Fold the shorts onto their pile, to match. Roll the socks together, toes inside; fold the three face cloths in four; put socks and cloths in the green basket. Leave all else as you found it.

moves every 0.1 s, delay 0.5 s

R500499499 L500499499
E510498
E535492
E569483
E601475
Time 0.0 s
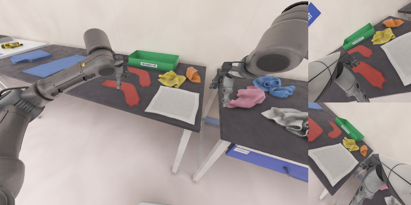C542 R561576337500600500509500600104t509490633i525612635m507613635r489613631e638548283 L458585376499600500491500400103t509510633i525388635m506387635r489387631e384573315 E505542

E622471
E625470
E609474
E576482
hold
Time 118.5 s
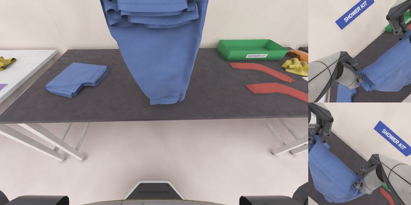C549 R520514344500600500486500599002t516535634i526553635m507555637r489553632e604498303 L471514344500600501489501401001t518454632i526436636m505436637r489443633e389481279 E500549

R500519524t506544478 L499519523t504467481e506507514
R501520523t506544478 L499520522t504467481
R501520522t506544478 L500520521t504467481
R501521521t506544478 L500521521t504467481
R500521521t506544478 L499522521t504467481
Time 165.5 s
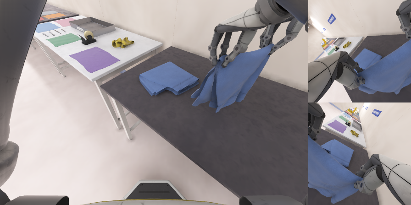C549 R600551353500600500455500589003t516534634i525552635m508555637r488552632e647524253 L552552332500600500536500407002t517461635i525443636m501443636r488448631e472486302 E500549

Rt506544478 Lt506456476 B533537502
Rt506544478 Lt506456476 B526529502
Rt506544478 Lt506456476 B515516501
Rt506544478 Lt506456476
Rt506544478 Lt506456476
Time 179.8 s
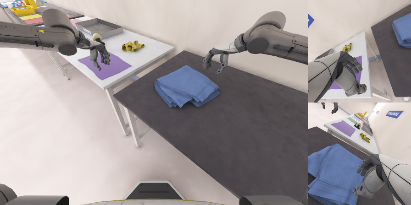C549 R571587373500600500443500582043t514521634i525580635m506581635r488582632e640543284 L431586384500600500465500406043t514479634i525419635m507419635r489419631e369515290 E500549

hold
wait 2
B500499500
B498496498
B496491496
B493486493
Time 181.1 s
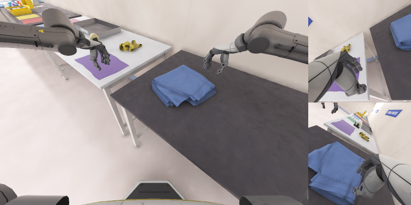C549 R571586373500600499443501582043t514521634i525580635m506581635r488582632e640543284 L431586384500600500465500406043t514479634i525419635m507419635r489419631e369515289 E500549

B478457478
B475453476
B473450474
B472447472
B471444471
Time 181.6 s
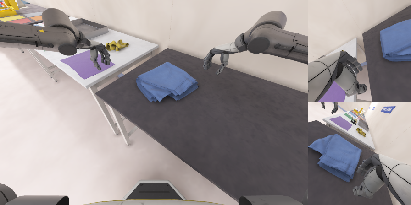C549 R571586373500600499443501582043t514521634i525580635m506581635r488582632e638543285 L431586384500600500465500406043t514479634i525419635m507419635r489419631e367515290 E500549

B469441470
B467438468
B466437467
B466435466
B465434466
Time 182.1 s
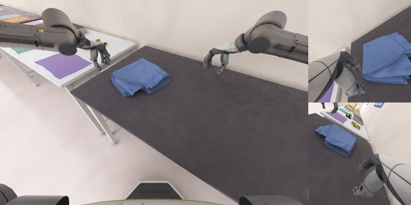C549 R571586373500600500443500582043t514521634i525580635m506581635r488582632e641543283 L431586384500600500465500406043t514479634i525419635m507419635r489419631e370515290 E500549

B464433465
B463431465
B464431465
B463430464
B463431464
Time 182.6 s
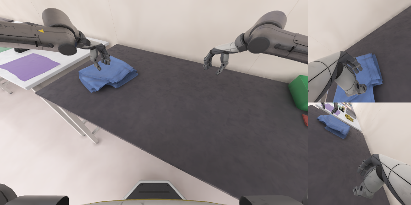C549 R571586373500600500443500582043t514521634i525580635m506581635r488582632e636543287 L431586384500600500465500406043t514479634i525419635m507419635r489419631e365515290 E500549

B464431464
B464432465
B464433466
B465435467
B466436467
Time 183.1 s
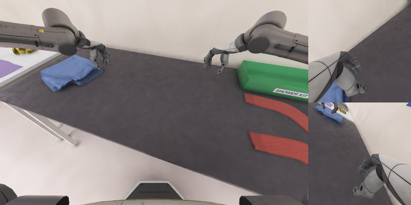C549 R571586373500600499443500582043t514521634i525580635m506581635r488582632e636543287 L431586384500600500465500406043t514479634i525419635m507419635r489419631e364515290 E500549

B468439468
B469441469
B470443470
B471445472
B473448474
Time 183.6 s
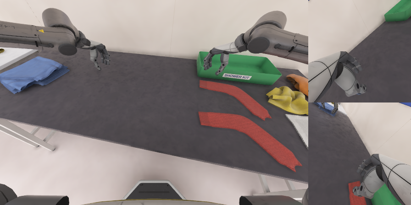C549 R571586373500600500443500582043t514521634i525580635m506581635r488582632e636543287 L431586384500600500466500406043t514479634i525419635m507419635r489419631e365515290 E500549

B475452475
B477456477
B479460479
B481463482
B483467483
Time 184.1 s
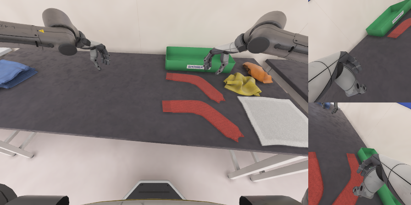C549 R571587373500600500443500582043t514521634i525580635m506581635r488582632e636543286 L431586384500600500466500406043t514479634i525419635m507419635r489419631e366515290 E500549

B486472485
B488476487
B490480490
B493485493
B495490495
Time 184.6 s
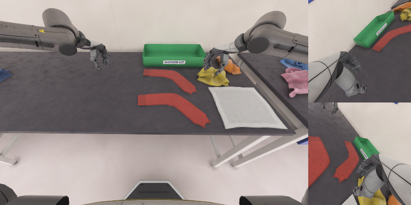C549 R571586373500600500443500582043t514521634i525580635m506581635r488582632e638543285 L431586384500600500466500406043t514479634i525419635m507419635r489419631e367515290 E500549

B497494497
hold
hold
hold
R491499502t501503500i500497500m500497500r500496500 L505500506500502500500t501496500i500503500m500503500r500503500
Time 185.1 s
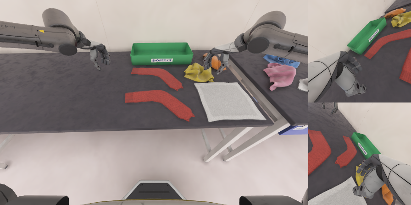C549 R571586374500600500443500582043t514521634i525580635m506581635r488582632e639543284 L431586384500600500466500406043t514479634i525419635m507419635r489419631e368515290 E500549

R482500504t500505499i500498500m500499500 L512500514500505500500t500495500i500502500m500501500r500504500
R473502508500501500500t501517497i499492499m500496499 L518502522500508500500t501482497i499509499m500504499
R469504510t500501500i500499500m500499500 L520504526500509500500t500499500i500502500m500502500
R468506509t500505499i500497500m500498500 L520505526501510500500t500492498i500505499m500503499
R469507508t499493502i500502501m500499501 L520507525501510500500t499508502i501498501m500501501
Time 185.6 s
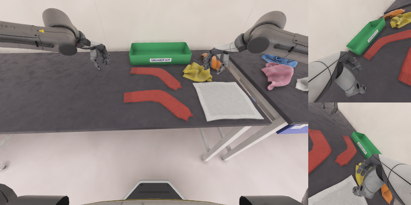C549 R571586374500600499443500582043t514521634i525580635m506581635r488581632e640543284 L431586384500600500465500406043t514479634i525420635m507419635r489419631e370515290 E500549

R471508507501501500500 L520508523501510500500t499505501
R473509508t499495501i500501500 L519509523501510500500
R475512508 L518511522501510500500i500499500
R476513507500501500500 L517513521500509500500e525518523
R477514506 L517514519500509500500e525520522
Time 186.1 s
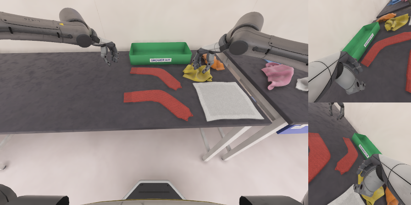C549 R556589378500600499444501583030t515530633i525576635m506577635r488578631e634547294 L440589396500600500451500413028t515469633i524426635m507423634r489423631e378517301 E500549

R479514506 L517514518501510500500e525523521
R482515506501501500500 L516514517501510500500
R484515506 L515515516501510500500
R485516505 L514516515501509500500
R486517505e488510509 L514517513500509500500
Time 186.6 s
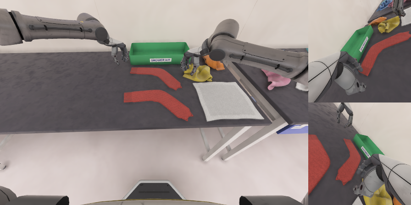C549 R543595382500600499445501584035t514525634i525576635m506576635r488578631e626552304 L450595408500600499437499423035t514475634i525424636m507424636r489423631e390525313 E500549

R488520505 L513520512500508500500
R490521504 L512522511501508500500
R492524503 L511523509501507500500
R494522502 L509522507501506500500
R496518501 L507518504500505500500
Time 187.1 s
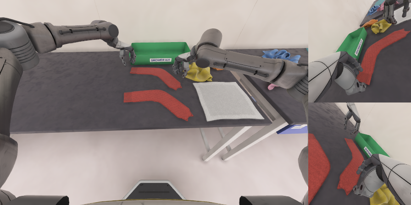C549 R534603386500600500446500584036t514525634i525576635m506576635r488578631e618558310 L458603417500600500424500435035t514475634i525424636m507424636r489423631e402537322 E500549

R497513501 L505513502500503500500
R498507500 L502506500
hold
L500498498
hold
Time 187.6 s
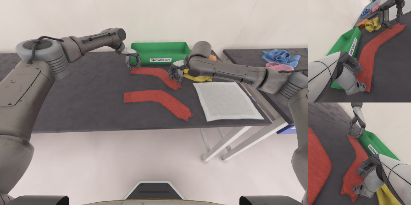C549 R529615388500600500446500584036t514525634i525576635m506576635r488578631e614565312 L464615423500600500416500446035t514475634i525424636m507424636r489423631e415550328 E500549

hold
hold
hold
L500498497
hold
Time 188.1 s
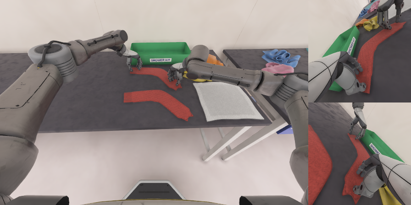C549 R529618389500600500446500584036t514525634i525576635m506576635r488578631e613568312 L465618424500600500415500447035t514475634i525424636m507424636r489423631e420553329 E500549

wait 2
R500500499
R500501499 L500500497
R500503499 L500501497
R500503499 L499502498
R500503499 L500502498
R500503499 L500502498
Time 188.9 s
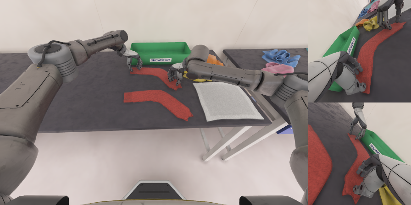C549 R529618389500600500446500584036t514525634i525576635m506576635r488578631e613568312 L465618424500600500415500447035t514475634i525424636m507424636r489423631e420553329 E500549

R499503499 L500501497
R499503499
R500503498 L500500497
R500504498m500501500 L500500498
hold
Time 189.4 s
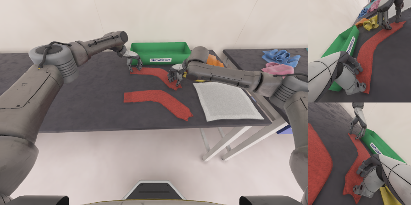C549 R529620389500600500446500584036t514525634i525576635m506576635r488578631e613569312 L465619424500600500415500447035t514475634i525424636m507424636r489423631e420554329 E500549

R500504499 L500500498
L500501498
R500503499
Ri501501501 L499501498500501500500
Rt500501500 L499501498
